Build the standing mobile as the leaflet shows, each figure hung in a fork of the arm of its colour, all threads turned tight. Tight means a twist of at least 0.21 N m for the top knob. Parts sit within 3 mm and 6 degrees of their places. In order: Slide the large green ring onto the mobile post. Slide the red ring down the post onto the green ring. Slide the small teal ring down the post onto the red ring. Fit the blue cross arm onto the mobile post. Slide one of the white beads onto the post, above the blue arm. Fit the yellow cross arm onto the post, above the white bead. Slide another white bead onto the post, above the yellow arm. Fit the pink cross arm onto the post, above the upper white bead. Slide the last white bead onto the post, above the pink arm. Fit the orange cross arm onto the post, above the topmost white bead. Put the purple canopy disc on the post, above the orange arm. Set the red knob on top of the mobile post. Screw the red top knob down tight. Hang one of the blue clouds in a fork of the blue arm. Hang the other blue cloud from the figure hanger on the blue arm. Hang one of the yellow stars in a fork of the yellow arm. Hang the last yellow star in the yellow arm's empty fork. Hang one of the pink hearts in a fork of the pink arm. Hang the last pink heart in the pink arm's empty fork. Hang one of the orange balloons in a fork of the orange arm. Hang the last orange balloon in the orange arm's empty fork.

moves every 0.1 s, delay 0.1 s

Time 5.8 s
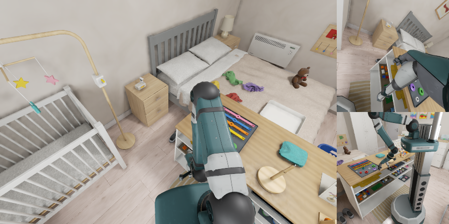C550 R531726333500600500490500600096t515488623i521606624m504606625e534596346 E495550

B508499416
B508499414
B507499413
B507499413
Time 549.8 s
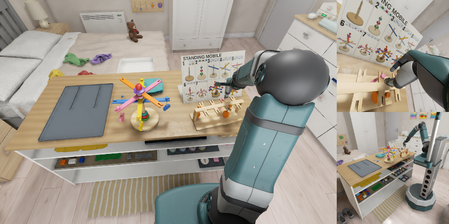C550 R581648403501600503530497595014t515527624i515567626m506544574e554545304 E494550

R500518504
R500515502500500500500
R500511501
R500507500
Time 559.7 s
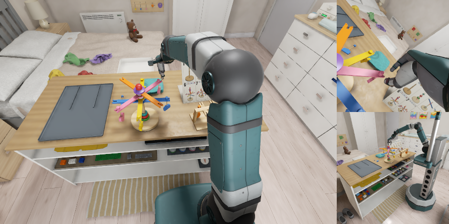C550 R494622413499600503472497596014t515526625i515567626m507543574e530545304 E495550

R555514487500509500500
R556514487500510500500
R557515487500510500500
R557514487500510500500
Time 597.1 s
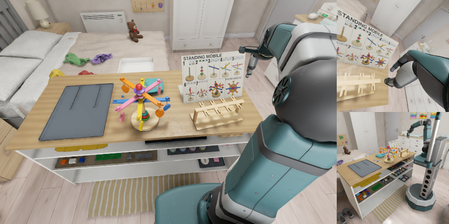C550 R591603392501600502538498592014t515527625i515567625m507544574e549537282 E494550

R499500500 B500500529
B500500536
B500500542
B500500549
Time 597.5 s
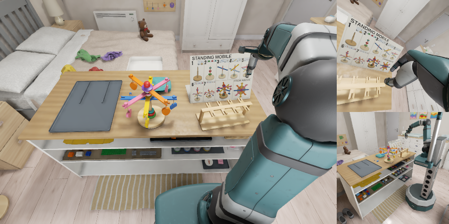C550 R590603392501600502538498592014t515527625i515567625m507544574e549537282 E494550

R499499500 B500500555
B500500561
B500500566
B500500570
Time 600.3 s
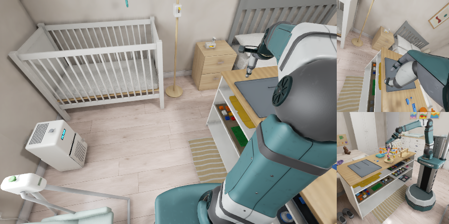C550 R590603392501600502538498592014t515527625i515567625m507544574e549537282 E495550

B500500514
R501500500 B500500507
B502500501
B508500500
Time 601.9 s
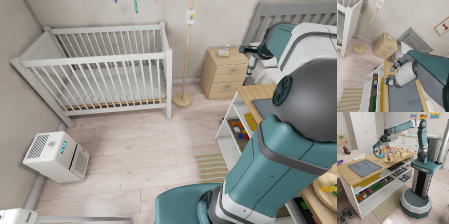C550 R591603392501600502538498592014t515527625i515567625m507544574e549537283 E494550

B576500500
B577500499
B578500499
B578500499
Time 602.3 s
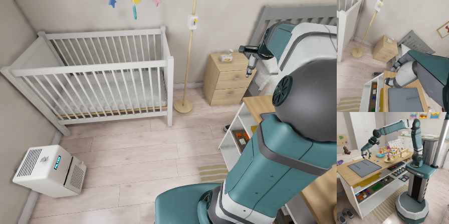C550 R591603392501600502538498592014t515527625i515567625m507544574e549537282 E494550

B578500499
B576500499
R500500499 B574500499
B571500500
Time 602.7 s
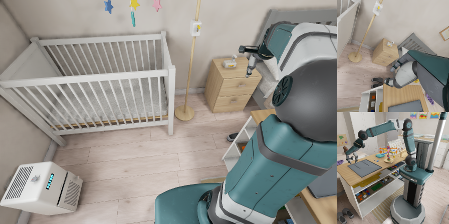C550 R591603392501600502538498592014t515527625i515567625m507544574e549537282 E495550

B568500500
B564500499
B561500499
B556500499
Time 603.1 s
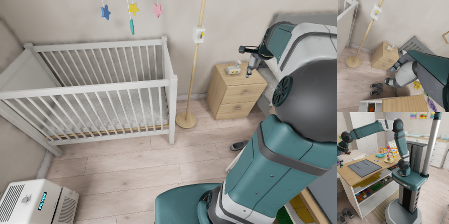C550 R591603392501600502538498592014t515527625i515567625m507544574e549537282 E495550

B551500500
B544500500
B538500500
B532500499
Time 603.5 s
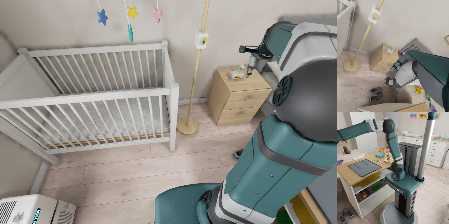C550 R591603392501600502538498592014t515527625i515567625m507544574e549537282 E495550

B526500499
B519500500
B511500500
hold
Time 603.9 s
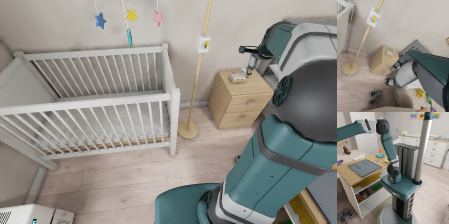C550 R591603392501600502538498592014t515527625i515567625m507544574e549537282 E495550

B501500496
B501500490
B502500482
B502500474
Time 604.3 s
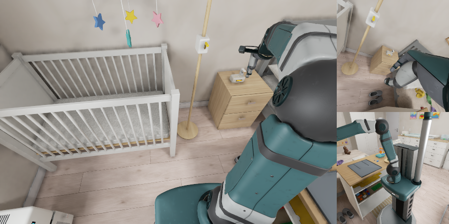C550 R591603392501600502538498592014t515527625i515567625m507544574e549537282 E495550

R501500500 B502500467
B503500460
R501500500 B504500454
B505500447
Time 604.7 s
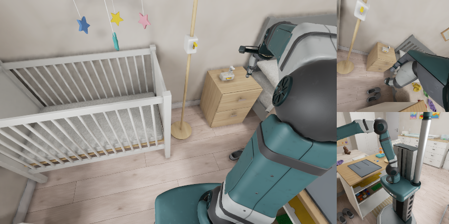C550 R591603392501600502538498592014t515527625i515567625m507544574e549537282 E495550

B505500441
R501500499 B506500435
R501500500500501500500 B506500431
R501500500 B507500426
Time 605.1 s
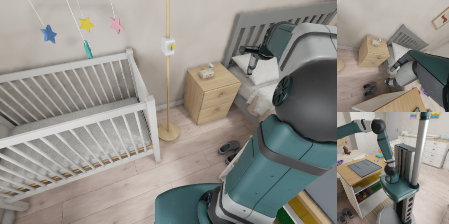C550 R591603392501600502538498592014t515527625i515567625m507544574e549537282 E495550

B507499422
B507499418
B507499416
B508499414
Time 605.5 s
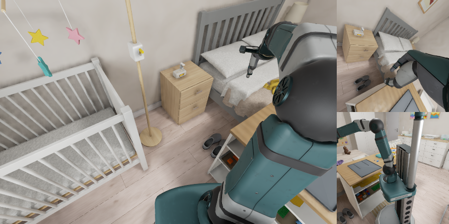C550 R591603392501600502539498592014t515527625i515567625m507544574e549537282 E495550

B508499412
B508499410
B508499410
R501500499500500500500 B508499410
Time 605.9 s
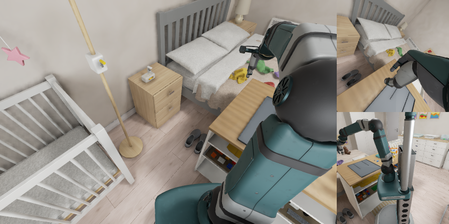C550 R591603392501600502539498592014t515527625i515567625m507544574e549537282 E495550

B508499410
B507499412
B507499414
B507499417
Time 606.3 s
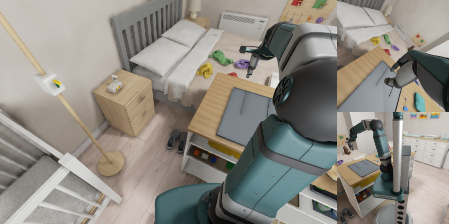C550 R591603392501600502539498592014t515527625i515567625m507544574e549537282 E495550

R500499500 B507499420
B507499425
B506499429
R500500500 B506499434
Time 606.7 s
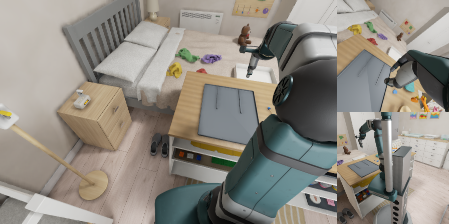C550 R591603392501600502539498592014t515527625i515567625m507544574e549537282 E495550

B505499438
B505499444
B504499450
B504499457
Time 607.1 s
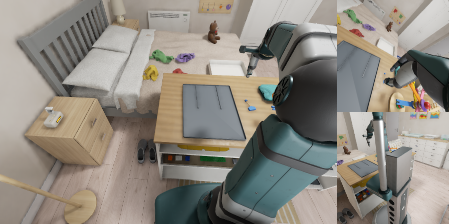C550 R591603392501600502539498592014t515527625i515567625m507544574e549537282 E495550

R499500500 B503500464
B502500471
B501500478
B501500484
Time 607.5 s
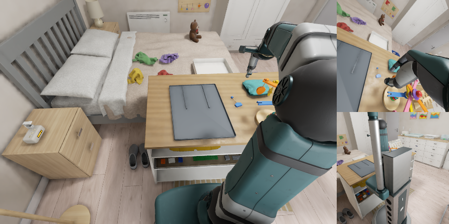C550 R591603392501600502539498592014t515527625i515567625m507544574e549537282 E494550

R499500500
hold
hold
hold
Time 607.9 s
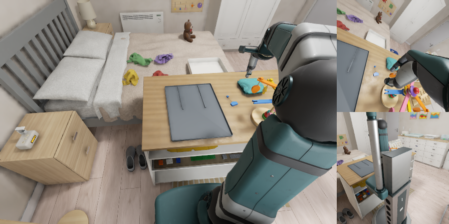C550 R590603392501600502539498592014t515527625i515567625m507544574e549537282 E494550

hold
R502508507502503502500t500495500i500505500
R505517515504506504500
R509528524506510506500
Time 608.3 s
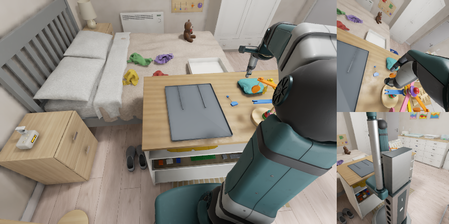C550 R591604393500600503540497592015t515526625i515568625m507544574e549537283 E494550

R512535530509513508500
R512539532510514508500
R512540533510514509500
R513540534510513509500
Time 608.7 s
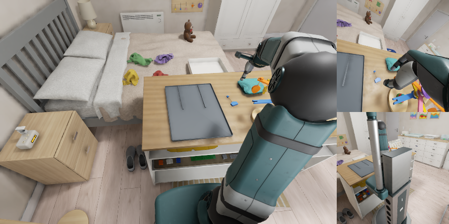C550 R594617404491599514555493583021t515522625i515572625m506544574e554540294 E495550

R513540534511513509500
R513540534511513510500
R513540533511513510500
R513540534511513510500
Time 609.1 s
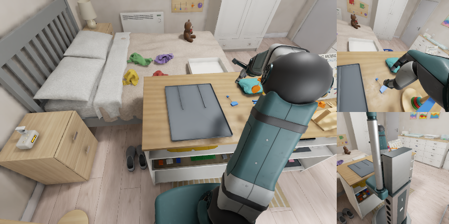C550 R599633419482594530570491570021t515522625i515572625m506544574e560548308 E494550

R513540534512512510500
R512541534512512511500
R512541533512512511500
R513541533511511511500
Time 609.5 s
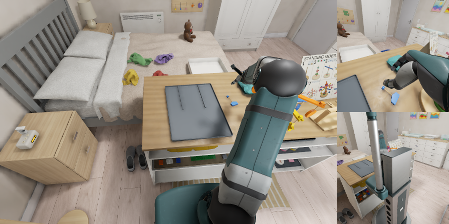C550 R604649433475585547583493556021t515522625i515572625m506544574e566561322 E494550

R512538531511510510500
R510530525509508508500
R507521517507506506500
R504509509
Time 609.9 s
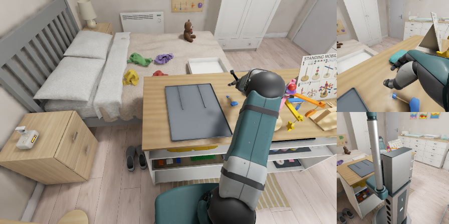C550 R608664446472574561590499543021t515522625i515572625m506544574e570577332 E494550

R502503503
hold
hold
hold
hold
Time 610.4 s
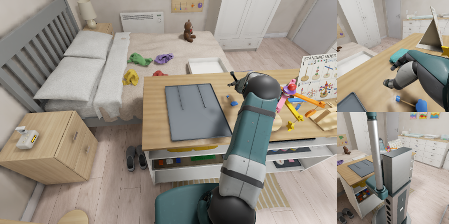C550 R609667448471571564591500541021t515522625i515572625m506544574e571580334 E494550

R498507493501501501500t500505500i500498500
R495514486503502501500t500507499i500496499m500500497
R493522480504502501500t500504500i500499500m500499500
R492526478505502501500t500499500i500499500m500500501
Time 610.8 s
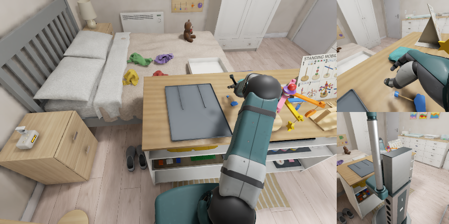C550 R608670445472569567592500540015t515526624i515569625m507544573e571580334 E494550

R494526483504502502500
R496523489504502502500
R498519496
R499517498
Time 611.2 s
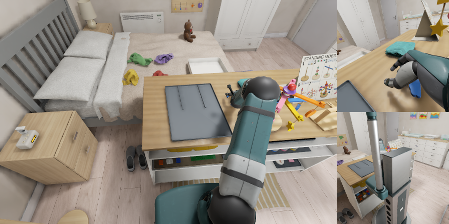C550 R606680439472564571593499537017t515525625i515569625m507544574e571582335 E495550

R500514500
R500513500
R500508500
hold
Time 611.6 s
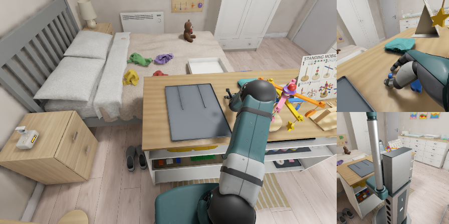C550 R605686439472564571593499537017t515524625i516569625m507544575e572586337 E495550

hold
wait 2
Rt500505500i500496500
hold
Rt500505500
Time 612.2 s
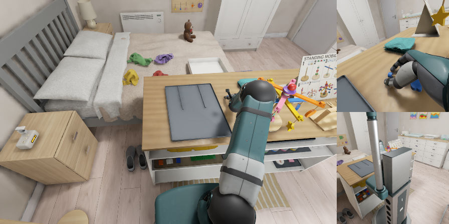C550 R605686439472564571593499537014t515526625i516568625m507544575e572587337 E495550

Rt500505500i500496500
Rt500504500i500496500
Rt500505500i500496500
Rt500505500i500496500
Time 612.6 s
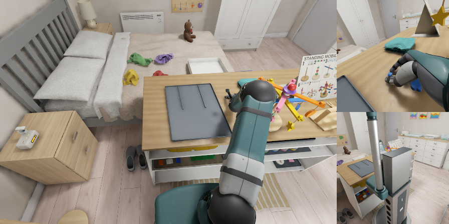C550 R605686439472564571593499537007t515532625i516563625m507544575e572587337 E495550

Rt500505500i500496500
Rt500501500i500499500
Rt500501499m500500499
Ri500499499m500500498
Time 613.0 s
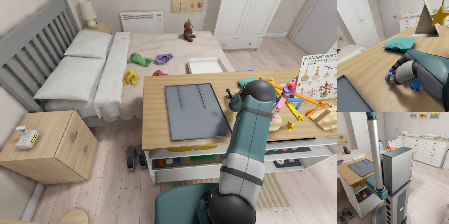C550 R605686439472564571593499537004t515534625i515562626m507544575e572587337 E495550

hold
Rm500499498
hold
hold
R499499500497498498500
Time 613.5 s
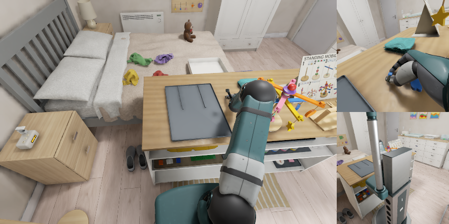C550 R605686439472564571593499537004t515534624i515562625m507543572e572587337 E494550

R498498500493496496500
R496497500489494495500
R495497500487492494500
R494497500486490492500
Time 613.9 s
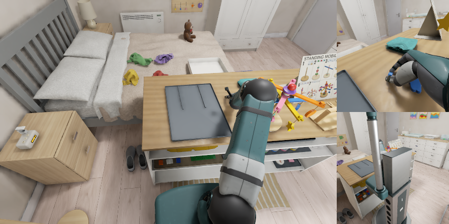C550 R604686438471573562590499543004t515534624i515562625m507543572e572585337 E494550

R494497499486489492500
R493498498486488492500
R493499498487488492500
R493498498489487491500
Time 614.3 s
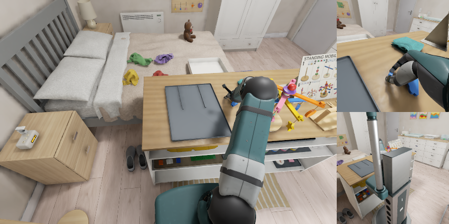C550 R602685437472586542582499557004t515534624i515562625m507543572e570582336 E494550

R493498498490486491500
R493499497490486491500
R492500496490486491500
R492500495491485491500
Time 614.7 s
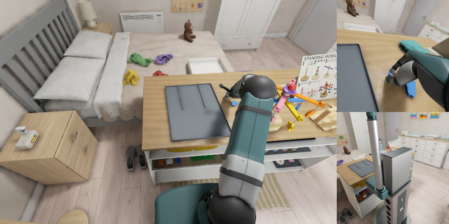C550 R599685435478595524570498572003t515534624i515562625m507543572e569581336 E495550

R493499495492485491500
R493500494493485490500
R493500494494485490500
R493500493495485490500t499501500
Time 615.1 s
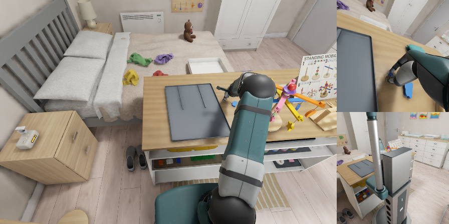C550 R597685432488599510552498585003t515534624i515562625m507543572e568580336 E494550

R494499493495485490500
R494500492495484490500
R494500492496484489500
R495500492497484489500t500502499
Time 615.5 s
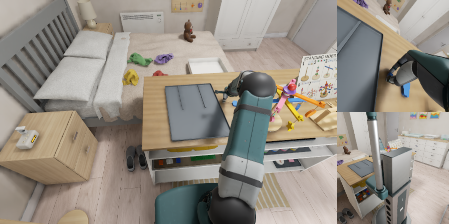C550 R595685429501600501532498595003t515534624i515561625m507543572e566578335 E494550

R496500491497485489500
R496500491498485489500
R496501490498485489500t501501500
R497500491499485488500
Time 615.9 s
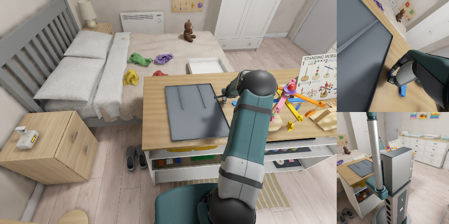C550 R594685425517599500511498599003t515534624i515562625m507543572e565575334 E494550

R497500491500485488500
R498500490500486487500
R498501490501486487500
R499501491502487487500
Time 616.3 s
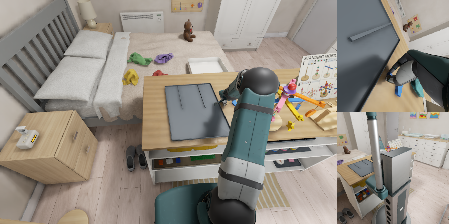C550 R594685421534594505489498599003t515534624i515562625m507543572e564572332 E495550

R499501491503487486500
R500501490503487486500
R500501491504488485500
R500502492505489485500
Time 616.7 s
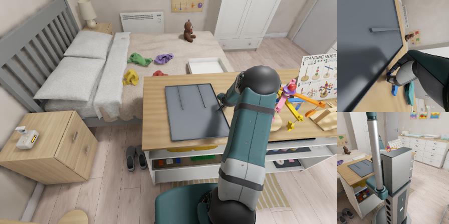C550 R594685418550585517471498596003t515534624i515562625m507543572e563570331 E495550

R501502492505490486500
R501502493504493489500
R501501495503495492500
hold
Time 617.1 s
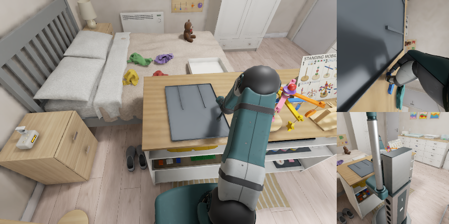C550 R594685416562573529459499591003t515534624i515561625m507543572e562570331 E495550

Rt500499500i500501500
Rt500496500i500504500
Rt500494500i500506500
Rt500491500i500507500m500500501
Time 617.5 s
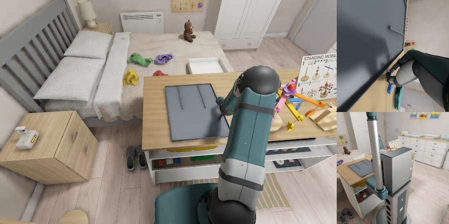C550 R594685415563572530458499591006t515532624i516563625m507543572e562570331 E494550

Rm500500502
hold
hold
hold
hold
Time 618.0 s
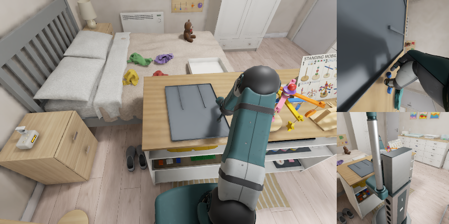C550 R595685415563572530458499591017t515525624i516569625m507543574e562570331 E494550

R500501501499500501500
R501502503499501502500
hold
hold
hold
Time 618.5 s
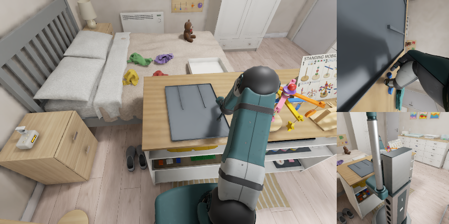C550 R595686416562573529459499591017t515525624i516569625m507543574e563570331 E495550

Rt500506500i500497500
hold
Ri500497500
Rt500504500i500497500
Rt500504500i500497500
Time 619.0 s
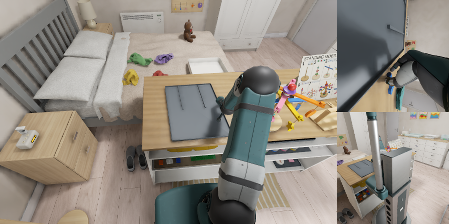C550 R595686416562573529459499591010t515530624i516567625m507543574e563570331 E494550

Ri500497500
Rt500504500i500496500
Rt500504500
Rt500504500i500496500
